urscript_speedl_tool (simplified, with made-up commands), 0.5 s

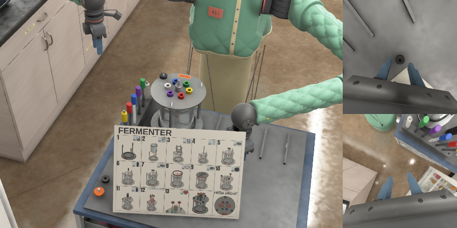R -257 1015 1453, 0 100 0, 41 0 -91, 39. L 266 1245 1108, 0 100 0, 47 0 -88, 45. Base. Camera 1304, 2 68 73, 100 -2 0

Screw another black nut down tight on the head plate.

right: speedl(in_tool([0.000, 0.000, 0.000, 0.00, 0.00, 0.00]), a=5)
right: rq_move(165)
left: speedl(in_tool([-0.002, 0.003, 0.060, 0.00, 0.00, 0.00]), a=5)
left: rq_move(152)
set_base([0.000, 0.000, 0.000])
